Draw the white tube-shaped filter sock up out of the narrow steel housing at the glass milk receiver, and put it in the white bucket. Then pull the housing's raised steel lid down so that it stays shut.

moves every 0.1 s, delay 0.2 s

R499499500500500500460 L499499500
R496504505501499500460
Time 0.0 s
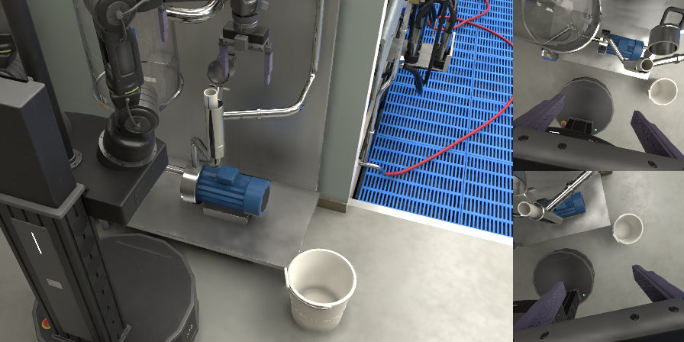C544 R497713560500600500594500467110e426636516 L422712614500600500594500467110e349638572

R491512514503497500460 L499500499
R484520525506494499500
R479528535508492499462
R475534542509490499500
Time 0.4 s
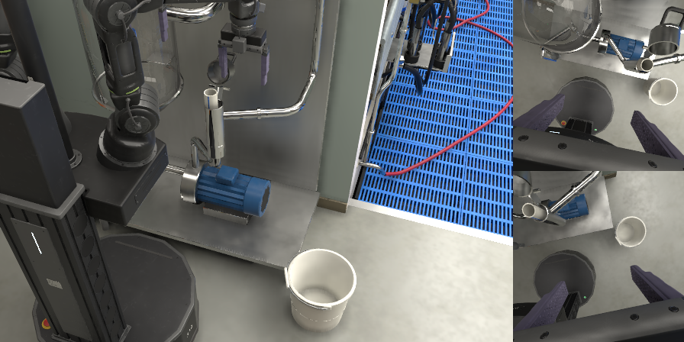C544 R494719566500600504596501471095e426636515 L422712614500600500594500467110e349638572

R473538546510489499500
R472538548511489499500
R472538548512489499500
R472538547511489499500
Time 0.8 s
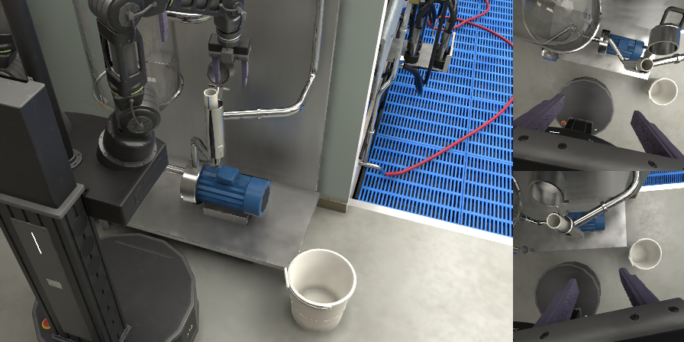C544 R483735586500598518599502487066e432636515 L422712614500600500594500467110e349638572

R472539548511489499500
R473537546511489499500
R475534543510490499500
R478528536509492499500
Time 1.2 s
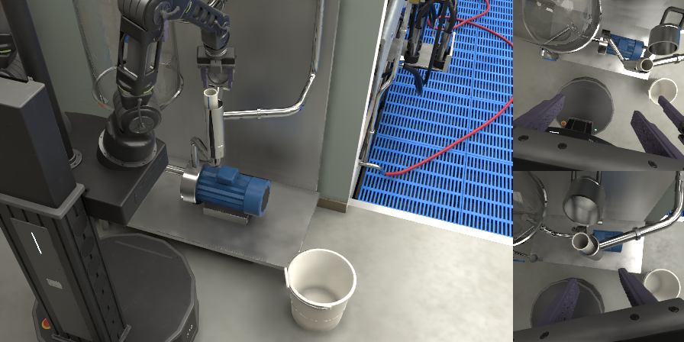C544 R472752607497595532600502504066e449638521 L422712614500600500594500467110e349638572

R483520527508494499500
R489511516505496500500
R495504506
hold
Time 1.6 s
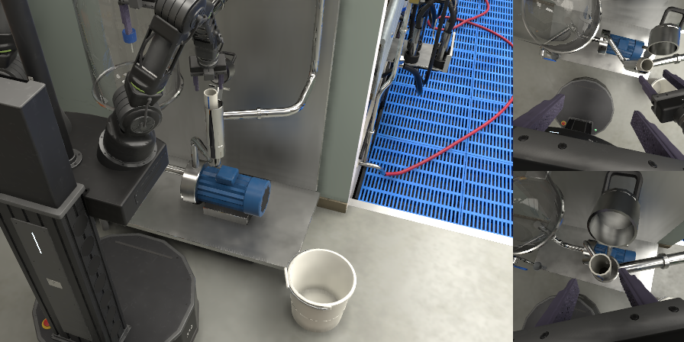C544 R465762619494591541599500514066e463644528 L422712614500600500594500467110e349638572

hold
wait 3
R498498499
hold
hold
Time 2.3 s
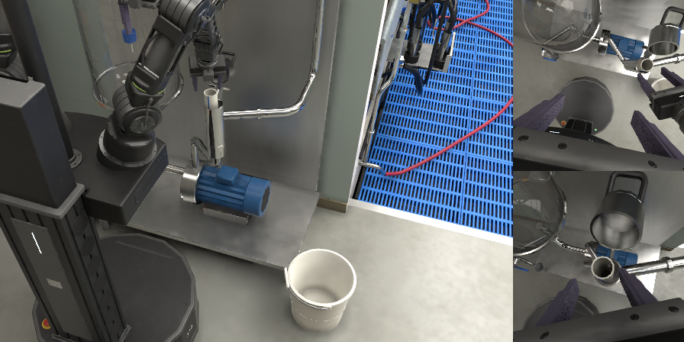C544 R465762620494591542599500514066e463644528 L422712614500600500594500467110e349638572

R499501500
R501506504
R502512510
R503517514
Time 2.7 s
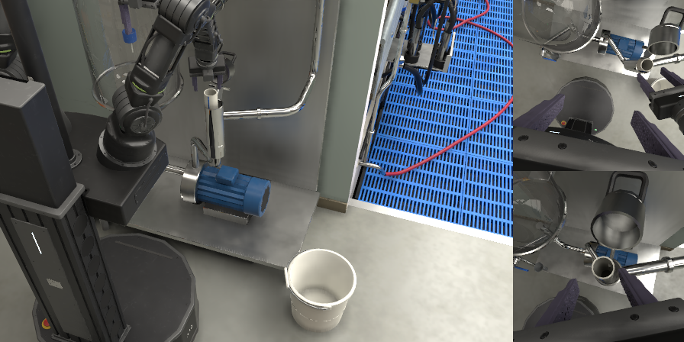C544 R465763620494591542599500514066e465645529 L422712614500600500594500467110e349638572

R503521515501500499500e520516520
R501523511e516515521
R499523507500500499460e510511521
R499520505500500499460e505509519
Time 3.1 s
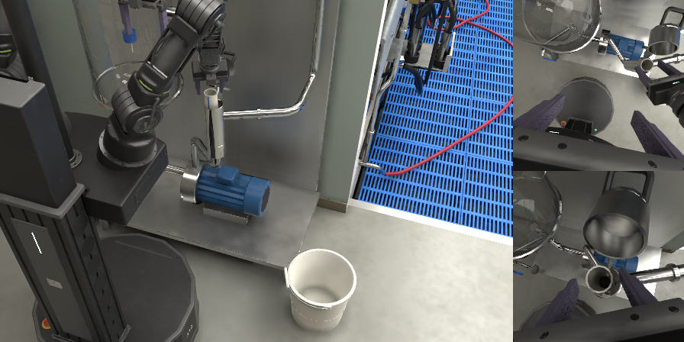C544 R466772626494591542599500514066e473651538 L422712614500600500594500467110e349638572

R499516503500500500460e502507516
R498509501
hold
R499499499500500499460
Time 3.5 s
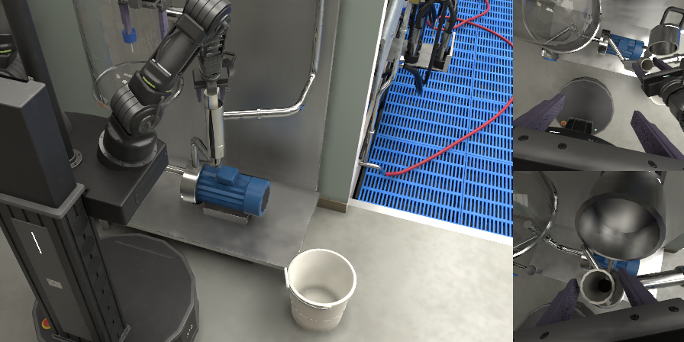C544 R466780628494591542599500515057e475654544 L422712614500600500594500467110e349638572

R500499499500500500460
R499499500500500500490
R499499500500500500490
R499499499500500500490
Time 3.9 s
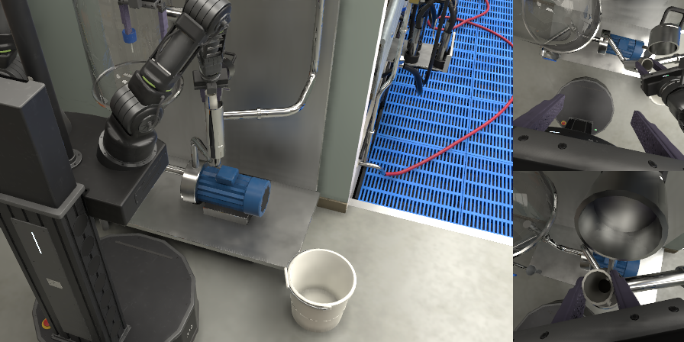C544 R466780628494591542599500515035e475654545 L422712614500600500594500467110e349638572

R499499499500500500490
R499499499500500500490
R499499500500500500490
R499499500501500500490
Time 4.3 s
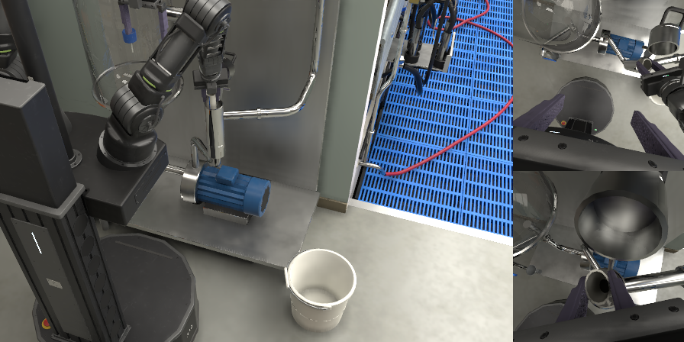C544 R466780628494591542599500515029e475654544 L422712614500600500594500467110e349638572

R499499499501500499490
R499499499500500499490
R499499500500500500490
R499499500500500500490
